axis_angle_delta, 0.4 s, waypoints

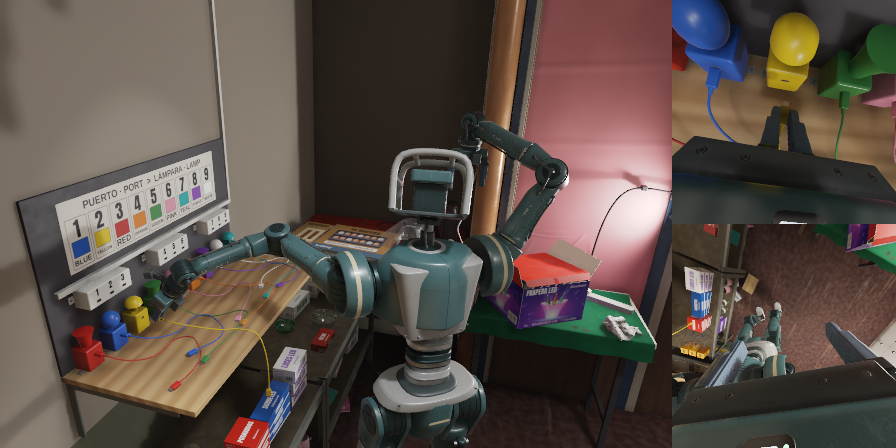R 303 -285 415, 0 0 -100, 0 -100 0, 110. L 349 737 62, 36 45 -82, 79 -61 1, 12. Base. Camera -984 572 827, 89 -28 -35, -30 -96 0

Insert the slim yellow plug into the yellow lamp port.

right position: 0.0 0.0 0.0
left position: 0.9 1.3 -0.5; rotation: -0.03 -0.06 1.00 2.3; gripper: 0.0
base: 0.0 0.0 0.0
